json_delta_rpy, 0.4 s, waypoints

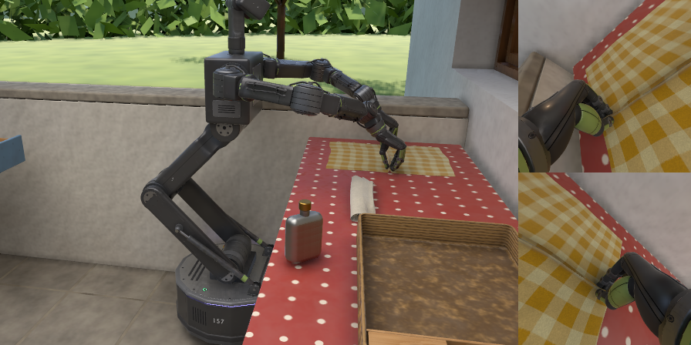R 620 -130 15, 3 -1 -100, 100 0 3, 0, tips 15 29 123, 21 44 123, 5 45 125, -12 47 122, -27 49 109. L 616 163 16, 2 -1 -100, -100 0 -2, 1, tips 16 -29 124, 21 -45 124, 3 -46 125, -12 -47 122, -28 -49 109. Base. Camera 461 -1816 565, -18 93 -33, 98 19 1

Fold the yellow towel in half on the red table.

{"right": {"position": {"x": 0.1, "y": 0.2, "z": 32.3}, "thumb": {"thumb_x": 1.1, "thumb_y": 12.5, "thumb_z": -3.2}, "index": {"index_x": -0.6, "index_y": -5.6, "index_z": -3.0}, "middle": {"middle_x": 0.2, "middle_y": -2.5, "middle_z": -1.4}, "ring": {"ring_x": 0.0, "ring_y": -0.1, "ring_z": 0.0}, "little": {"little_x": 0.2, "little_y": 0.1, "little_z": -0.1}}, "left": {"position": {"x": 0.0, "y": -0.2, "z": 31.2}, "rotation": {"roll": 0.1, "pitch": 0.1, "yaw": 0.0}, "grip": 0.00, "thumb": {"thumb_x": 1.0, "thumb_y": -13.7, "thumb_z": -3.3}, "index": {"index_x": -1.0, "index_y": 6.4, "index_z": -2.1}, "middle": {"middle_x": 0.7, "middle_y": 3.5, "middle_z": -1.8}, "ring": {"ring_x": 0.0, "ring_y": -0.7, "ring_z": 0.0}, "little": {"little_x": -0.1, "little_y": -0.8, "little_z": 0.0}}}
